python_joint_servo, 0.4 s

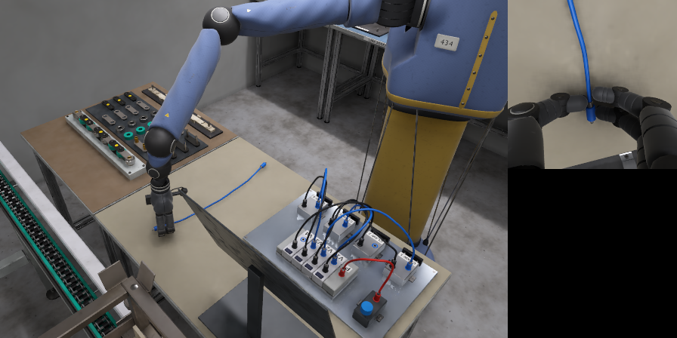R joints 82 66 -116 66 -55 7 56, 709 -825 4, 6 -4 -100, 79 61 2, 8, tips 0 -18 159, 15 9 160, -15 15 160. Torso joints 871. Base. Camera 1529 -246 1087, -73 -23 -65, -31 95 2
arm.servo_j([1.427, 1.159, -2.018, 1.151, -0.955, 0.120, 0.976])
arm.gripper.move(0.008)
arm.move_thumb(0.000, -0.018, 0.159)
arm.move_index(0.015, 0.009, 0.160)
arm.move_middle(-0.015, 0.015, 0.160)
torso.move(0.871)
base.move(0.000, 0.000, 0.000)

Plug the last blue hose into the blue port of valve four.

arm.servo_j([1.426, 1.160, -2.018, 1.153, -0.955, 0.119, 0.977])
arm.gripper.move(0.000)
arm.move_thumb(0.000, -0.013, 0.157)
arm.move_index(0.015, 0.008, 0.159)
arm.move_middle(-0.015, 0.010, 0.159)
